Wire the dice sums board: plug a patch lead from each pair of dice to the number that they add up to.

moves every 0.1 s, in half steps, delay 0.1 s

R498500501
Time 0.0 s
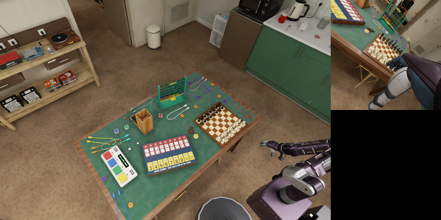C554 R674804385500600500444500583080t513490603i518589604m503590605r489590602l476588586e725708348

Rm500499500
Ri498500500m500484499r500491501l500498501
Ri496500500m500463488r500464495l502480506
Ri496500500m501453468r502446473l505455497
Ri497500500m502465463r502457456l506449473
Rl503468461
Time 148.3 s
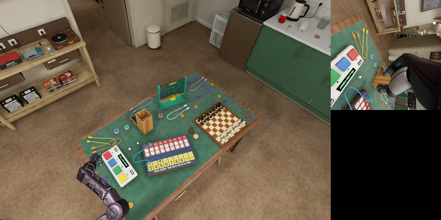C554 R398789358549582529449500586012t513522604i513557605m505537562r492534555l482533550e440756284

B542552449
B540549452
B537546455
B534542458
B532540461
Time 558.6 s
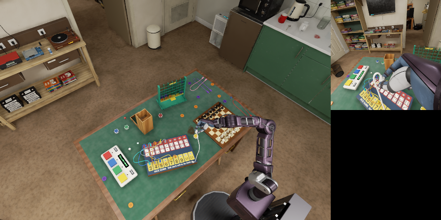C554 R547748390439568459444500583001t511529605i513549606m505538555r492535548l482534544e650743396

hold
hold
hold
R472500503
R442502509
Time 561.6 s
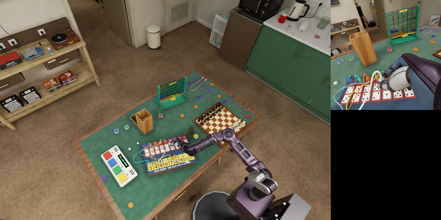C554 R509824404424565502510509599001t512529606i513549606m505538555r492535549l482534544e603778399

R498552552496542499500t501515495i503485495r500501499l500501499
R499554556496536501500t501516495i503483494m500500498
R501556558496530501500t502518494i503482493r500501499e477542483
R504554555498518501500e487536491
R507546548500508500500
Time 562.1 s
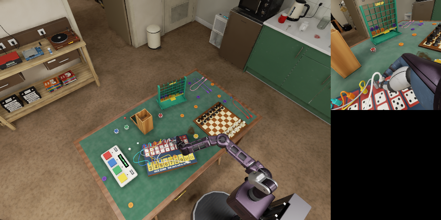C554 R509837419427565522539513591001t511529605i513548606m505538553r492536548l481535543e596789394

R507540542
R506536538t503516495i502484494e507542504
R504522524t503512496i502489496
Rt503510497i502490497m500500501
Rt503511497r500499501l501500501
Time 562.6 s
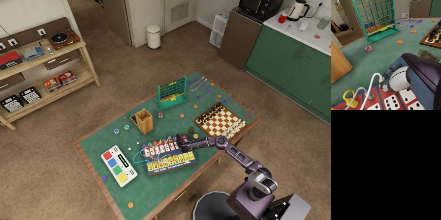C554 R510846428428565523540513591001t511529605i513548606m505538553r492536547l481535543e596797395

R499498498m500500502
Rl501499501
hold
hold
R501502496504500501500
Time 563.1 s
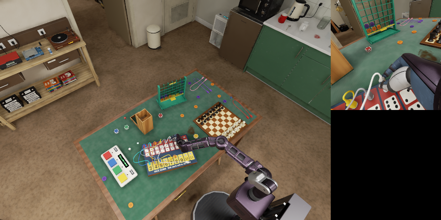C554 R510846428428565523540512591001t511529605i514549607m505538555r492535549l482534544e596797395

R499504496510500499500e499516496
R498508494513500501500
R499508496513502501500
R499508496511502501500e498520494
R501508498508500500500e497522497
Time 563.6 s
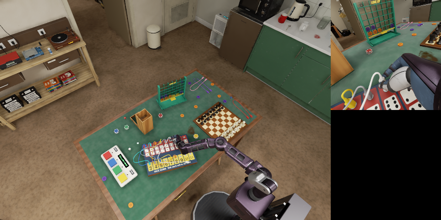C554 R510847428428563528541506591001t511529605i514549607m505538555r492535549l482534544e596800394

R501508498e502522499
R499506498e499516498
R499510498
R499510498i501489496
R499510498t501513496i501487496
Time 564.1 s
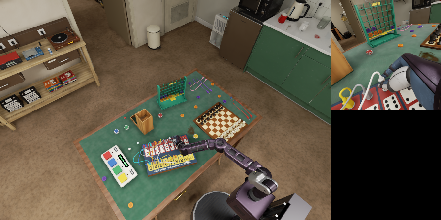C554 R510849428427562530541503591001t512529605i514549607m505538555r492535549l482534544e596804393

Rt501515495i502486495m500500499r499501499l500501499
Rt500516494i502485494
Rt499517494i503484494m500500498
Rt498517494i503484494r500500499
Ri503484493
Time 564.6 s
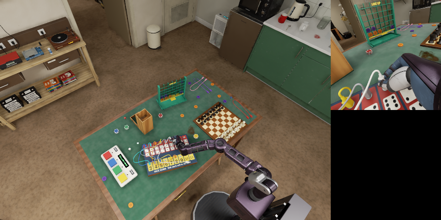C554 R510849428427562530540503591000t514531605i514547606m506538553r491536548l482535543e596805393

hold
R499504498
hold
Rt504516494
hold
